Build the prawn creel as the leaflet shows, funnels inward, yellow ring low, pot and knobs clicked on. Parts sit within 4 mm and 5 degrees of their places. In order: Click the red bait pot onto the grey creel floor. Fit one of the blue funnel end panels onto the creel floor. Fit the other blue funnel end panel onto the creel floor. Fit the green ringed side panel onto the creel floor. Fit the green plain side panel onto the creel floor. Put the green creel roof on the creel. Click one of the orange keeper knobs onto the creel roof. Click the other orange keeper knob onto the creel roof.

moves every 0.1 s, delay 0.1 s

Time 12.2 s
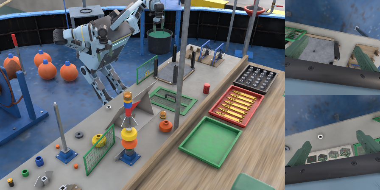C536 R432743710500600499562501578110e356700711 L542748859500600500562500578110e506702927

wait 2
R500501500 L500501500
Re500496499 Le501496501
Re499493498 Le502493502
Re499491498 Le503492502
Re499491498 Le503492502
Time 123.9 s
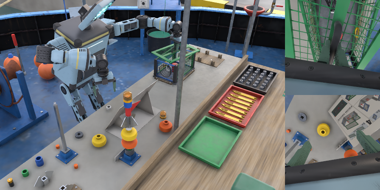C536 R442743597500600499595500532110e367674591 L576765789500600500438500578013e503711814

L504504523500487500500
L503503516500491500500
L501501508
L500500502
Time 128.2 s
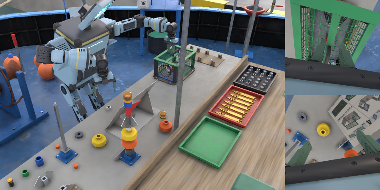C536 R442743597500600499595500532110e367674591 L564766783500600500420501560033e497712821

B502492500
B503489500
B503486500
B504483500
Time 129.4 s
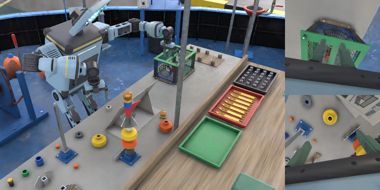C536 R431743572500600499595500532110e357674568 L553766758500600499420501560033e487712799

B509464501
B509462500
B509461500
B509461500
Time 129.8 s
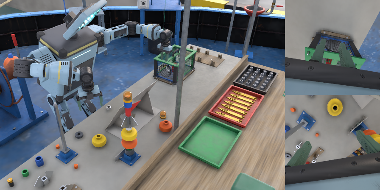C536 R426743559500600499595500532110e351674553 L548766745500600499420501560033e481712784

B509460500
B509460500
B510461500
B510461500
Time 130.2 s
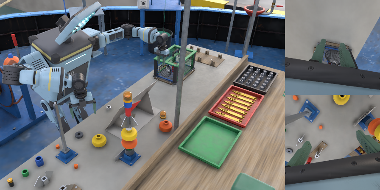C536 R417743541500600499595500532110e344674537 L539766727500600499420501560033e473712768

B509462500
B508463500
B508464500
B508465500
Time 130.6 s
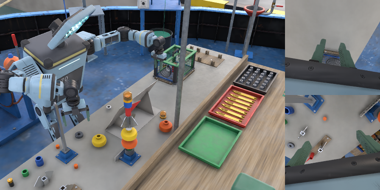C536 R411743526500600499595500532110e337674522 L533766712500600500420501560033e467712752

B508467500
B508469500
B507471500
B506473501
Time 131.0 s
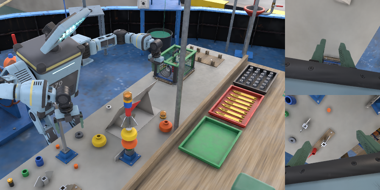C536 R405744512500600500595500532110e331674508 L527766698500600500420501560033e461712739

B505476501
B505478500
B505481499
B504484500
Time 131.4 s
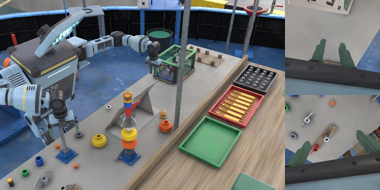C536 R401743503500600499595500532110e326674498 L522766689500600500420501560033e456712729

B503488500
B502491500
B501494500
B501496500
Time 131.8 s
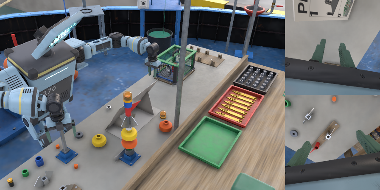C536 R399743498500600500595500532110e324674492 L520766684500600500420501560033e454712723

hold
hold
hold
hold
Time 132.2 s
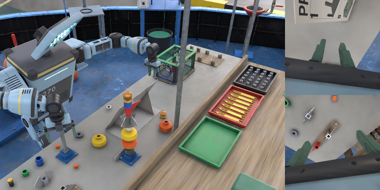C536 R398744497500600500595500532110e324674491 L520766684500600500420501560033e453712722

hold
hold
L493499490499500501500
L485498479497500502500
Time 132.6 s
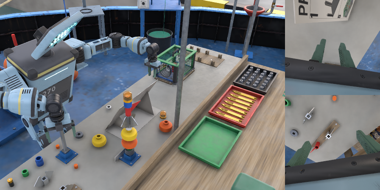C536 R398743498500600499595500532110e324674492 L520766683500600499420501559033e453712722

L477497468496500503500
L471497461495500503500
L468497457495500504500
L468496456495500504503
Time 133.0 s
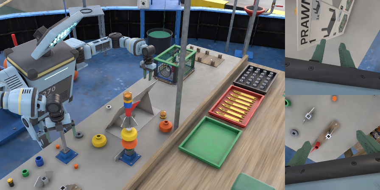C536 R398743498500600499595500532110e324674491 L509764669496600493420501560033e453712723

L468496455494500505500
L467496455494500505500
L467496455494500504500
L467497455494500504500e510498488
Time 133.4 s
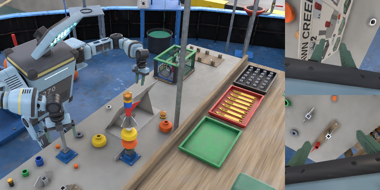C536 R398743498500600499595500532110e324674492 L495763650490598486420500559036e455712720

L468498455494500504500e510497488
L468498455494501504500
L467500455494501505500
L467501455494500505503
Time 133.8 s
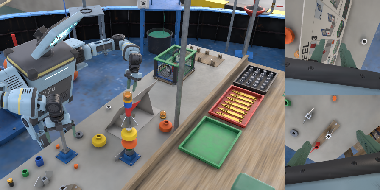C536 R398743498500600499595500532110e324674492 L481762630484596478420501560036e459712715

L468502456494500504500
L468503456494500504500
L468504456494500504500e514502473
L468505455494500504500e514502471
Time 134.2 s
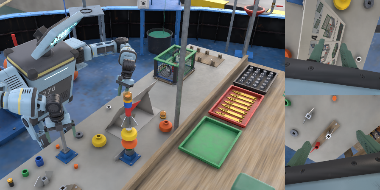C536 R398743498500600499595500532110e324674492 L466763611478593470420500560039e465714705

L468506455494500504500e514504469
L468508456495500505500
L469509456494500504500
L469509456494500504503
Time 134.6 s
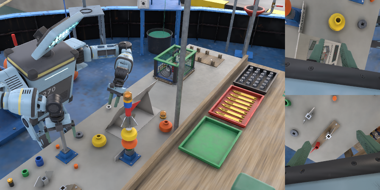C536 R398744498500600499595500532110e324675491 L452766592472589463420500560039e471715691

L468511457494500504500
L469512457494500504500e505511461
L469513458494500504500e503511460
L469513458494500504500
